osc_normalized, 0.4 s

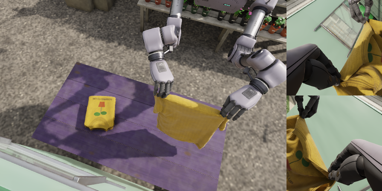R 727 -119 463, 47 13 -87, 63 64 44, 0, tips 14 42 125, 21 53 126, 5 54 125, -11 47 121, -28 48 109. L 725 132 463, 47 -13 -87, -63 64 -44, 0, tips 12 -40 125, 21 -50 126, 5 -53 125, -11 -47 121, -28 -49 109. Base. Camera 1053 -103 1138, -39 -13 -91, -33 94 1

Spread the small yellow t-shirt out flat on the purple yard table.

[0.288, 0.004, 0.764, 0.000, 0.000, 0.000, 0.99, 0.000, 0.000, 0.000, 0.000, 0.000, 0.000, 0.000, 0.000, 0.000, 0.000, 0.000, 0.000, 0.000, 0.000, 0.000, 0.287, 0.005, 0.762, 0.000, 0.000, 0.000, 0.99, 0.000, 0.000, 0.000, 0.000, 0.000, 0.000, 0.000, 0.000, 0.000, 0.000, 0.000, 0.000, 0.000, 0.000, 0.000, 0.000, 0.000, 0.000]
